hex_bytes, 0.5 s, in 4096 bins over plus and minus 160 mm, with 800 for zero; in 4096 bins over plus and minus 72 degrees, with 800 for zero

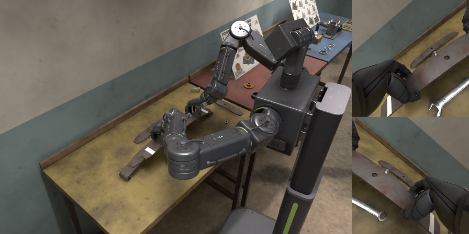R 84 912 1182, -7 99 -8, -76 0 65, 39, tips 13 13 105, 18 64 105, 4 65 105, -11 65 102, -23 60 92. L -46 913 1032, 7 99 8, 76 0 -65, 39, tips 13 -13 105, 17 -65 105, 3 -65 105, -10 -66 102, -23 -60 92. Base. Camera 1038, 0 61 79, 100 -1 0

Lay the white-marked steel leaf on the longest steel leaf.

7EB9E086A8047F080EB258008008008008008008008008008008008008008008007EE615868800800800B22800800800800800800800800800800800800800800800800800800
